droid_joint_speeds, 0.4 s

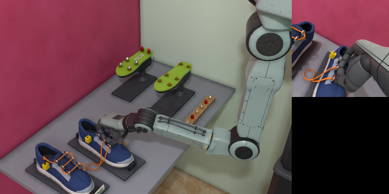R joints -28 -5 108 -25 -56 37, 565 190 901, 27 7 -96, 96 -6 27, 0, tips 22 47 128, 26 65 131, 8 54 76, -14 51 67. Torso joints 739. Base. Camera -249 897 1928, 52 -60 -61, -76 -65 -1

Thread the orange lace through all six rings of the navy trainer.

[0.14, -0.07, 0.03, 0.26, 0.18, -0.10, 1.00, 0.000, 0.000, 0.000, 0.000, 0.000, 0.000, 0.000, 0.000, 0.000, 0.000, 0.000, 0.000, 0.000, 0.000, 0.000, 0.000]
